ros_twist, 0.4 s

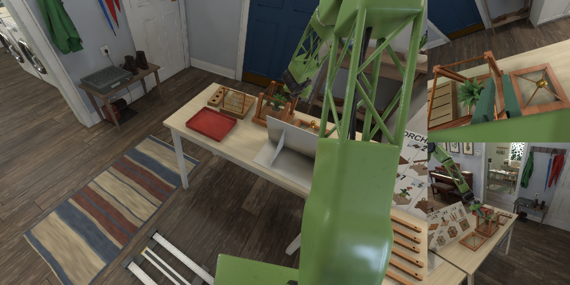R 953 -59 993, 66 -31 -69, -43 -90 0, 16. Base. Camera 19 209 1556, 68 13 -73, 18 -98 0

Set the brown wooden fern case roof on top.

twist: {linear: {x: -0.130, y: -0.132, z: -0.059}, angular: {x: 0.02, y: 0.04, z: -0.26}}
gripper: {position: 0.018}
cmd_vel: {linear: {x: 0.000, y: 0.000}, angular: {z: 0.000}}
